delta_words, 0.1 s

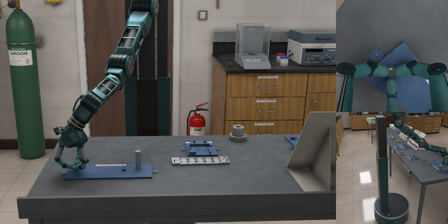R -328 622 1330, 0 100 0, 93 0 37, 14, tips 0 -15 136, 13 8 136, -14 8 136. Base. Camera 640, 0 30 96, 100 0 0

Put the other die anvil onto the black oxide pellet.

R right 9 up 24 away 5 ccw 1 close 14t500505497i493496495m507496495 B500500500
